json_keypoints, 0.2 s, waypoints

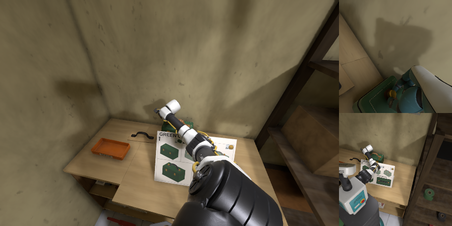R 472 -660 948, -1 0 -100, 73 -68 -1, 5, tips 16 33 124, 15 63 126, 6 44 66, -10 40 59, -21 40 54. Base. Head -54 37. Camera 42 -78 1568, 47 -65 -60, -81 -58 0
{"arm": {"points": [473.5, -660.2, 1067.8, 463.1, -651.7, 947.9, 481.6, -669.0, 947.8], "thumb": [15.8, 33.1, 124.1], "index": [15.1, 62.9, 125.7], "middle": [6.3, 44.0, 66.5], "ring": [-9.7, 39.8, 59.4], "little": [-21.2, 40.1, 53.6]}, "base": [0.0, 0.0, 0.000], "head": [-0.951, 0.641]}

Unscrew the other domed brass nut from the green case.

{"arm": {"points": [472.8, -659.7, 1069.5, 464.0, -656.3, 949.4, 482.5, -663.8, 949.5], "thumb": [14.9, 37.6, 123.0], "index": [15.9, 55.9, 123.9], "middle": [6.3, 44.0, 64.2], "ring": [-9.7, 40.9, 57.8], "little": [-21.2, 41.3, 52.1]}, "base": [-0.5, 0.2, 0.000], "head": [-0.945, 0.641]}
